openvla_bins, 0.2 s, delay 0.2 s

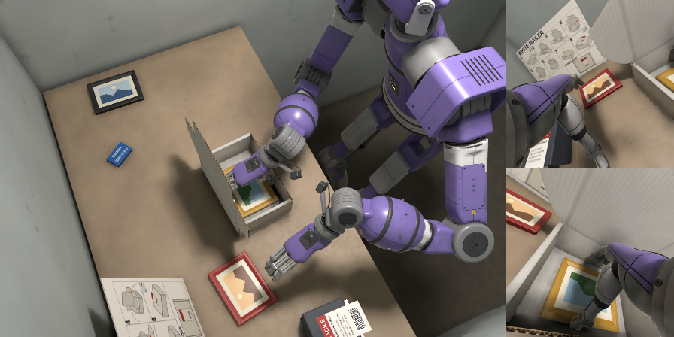R -14 58 1367, -4 45 89, -95 25 -17, 96, tips 15 -24 116, 21 117 117, 4 118 118, -13 119 114. L 110 214 1213, -1 45 89, 84 -48 25, 96, tips 15 37 107, 21 -130 107, 4 -130 108, -13 -130 104. Base. Camera 2092, 0 -44 -90

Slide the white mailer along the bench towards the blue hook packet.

128 128 128 128 128 128 255 128 128 128 128 128 128 129 128 127 128 128 128 128 128 128 128 128 128 255 128 128 128 128 128 128 128 128 128 128 128 128 133 128 128
